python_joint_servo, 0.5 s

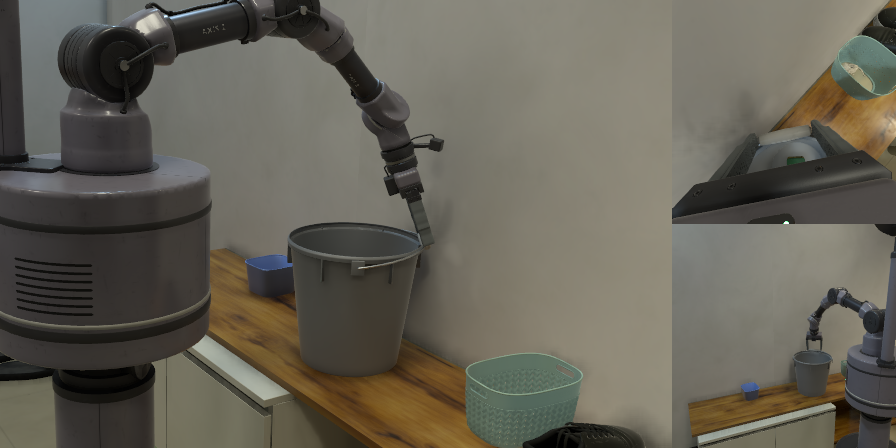R joints 43 69 65 -34 37 -132, 479 -491 692, 6 -36 -93, -98 -17 0, 90. Torso joints 34. Camera -1210 -540 1129, 96 13 -25, 15 -99 5
arm.servo_j([0.743, 1.198, 1.133, -0.599, 0.641, -2.311])
arm.gripper.move(0.090)
torso.move(0.034)

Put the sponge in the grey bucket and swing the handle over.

arm.servo_j([0.743, 1.254, 1.108, -0.631, 0.598, -2.254])
arm.gripper.move(0.099)
